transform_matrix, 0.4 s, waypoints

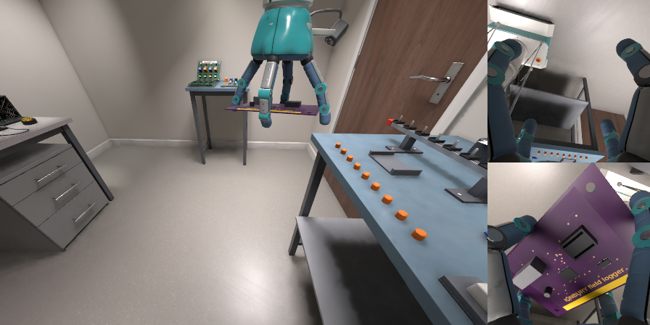R 439 -53 182, 0 -1 -100, -89 45 0, 77, tips 0 -48 123, 77 0 121, 0 42 122, -77 0 121. L 296 456 199, 5 -17 -98, 48 87 -13, 116, tips 0 65 123, 65 0 123, 0 -65 123, -65 0 123. Base. Head 0 34. Camera 165 0 267, 82 0 -57, 0 -100 0
right matrix: -0.446 -0.895 0.001 0.439 -0.895 0.446 -0.005 -0.053 0.004 -0.003 -1.000 0.182; gripper: 0.077; thumb: 0.000 -0.048 0.123; index: 0.077 0.000 0.121; middle: 0.000 0.042 0.122; ring: -0.077 0.000 0.121
left matrix: -0.874 0.484 0.049 0.296 0.470 0.866 -0.172 0.456 -0.126 -0.127 -0.984 0.199; gripper: 0.116; thumb: 0.000 0.065 0.123; index: 0.065 0.000 0.123; middle: 0.000 -0.065 0.123; ring: -0.065 0.000 0.123
base: 0.000 0.000 0.000
head: 0.002 0.600

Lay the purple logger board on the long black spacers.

right matrix: -0.218 -0.976 0.006 0.417 -0.976 0.218 0.004 0.025 -0.005 -0.005 -1.000 0.182; gripper: 0.062; thumb: 0.000 -0.032 0.121; index: 0.075 0.000 0.122; middle: 0.000 0.024 0.120; ring: -0.076 0.000 0.122
left matrix: -0.874 0.484 0.050 0.296 0.470 0.866 -0.172 0.456 -0.126 -0.127 -0.984 0.199; index: 0.064 0.000 0.123
